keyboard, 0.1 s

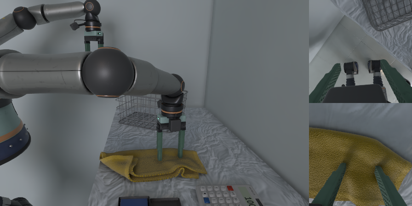R 60 340 615, 1 100 0, 97 -1 26, 58. L -258 89 935, 0 100 0, 76 0 -64, 80. Camera 361, 1 26 96, 100 -3 0

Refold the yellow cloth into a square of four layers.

-
